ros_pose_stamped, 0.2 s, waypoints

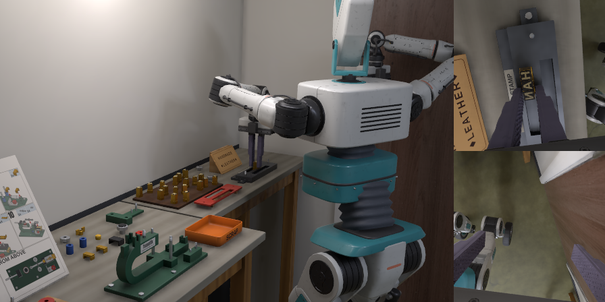R 281 -340 240, 0 0 -100, 0 -100 0, 128. L 512 -3 36, 0 0 -100, -89 -46 0, 19. Base. Camera -1238 1364 632, 79 -56 -24, -57 -82 2
right_pose: {position: {x: 0.2807, y: -0.3401, z: 0.2403}, orientation: {x: -1.000, y: 0.001, z: 0.000, w: 0.000}}
right_gripper: {position: 0.1280}
left_pose: {position: {x: 0.5118, y: -0.0033, z: 0.0359}, orientation: {x: -0.854, y: 0.520, z: -0.001, w: 0.002}}
left_gripper: {position: 0.0190}
base: {forward: 0.0000, left: 0.0000, turn_left: 0.000}

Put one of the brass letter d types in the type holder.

right_pose: {position: {x: 0.2805, y: -0.3400, z: 0.2406}, orientation: {x: -1.000, y: 0.001, z: 0.000, w: 0.000}}
left_pose: {position: {x: 0.5102, y: 0.0029, z: 0.0671}, orientation: {x: -0.854, y: 0.519, z: -0.001, w: 0.000}}
left_gripper: {position: 0.0230}
base: {forward: 0.0000, left: 0.0001, turn_left: 0.001}
